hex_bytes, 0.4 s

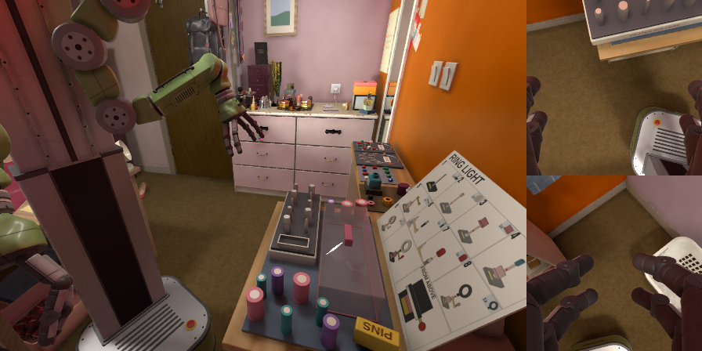R -283 286 161, 37 81 -47, -79 0 -62, 33, tips 18 -25 147, 18 24 147, -18 24 147, -18 -24 147. L -61 266 778, 39 91 -16, -46 4 -88, 126, tips 18 74 147, 18 -74 147, -18 -74 147, -18 74 147. Base. Camera 495, -1 45 89, 100 3 0

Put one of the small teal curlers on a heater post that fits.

7F780E7F1808803806BA28008008008008008008008008008008008007F18067F0807805803000800800800800800800800800800800800800947A497FF
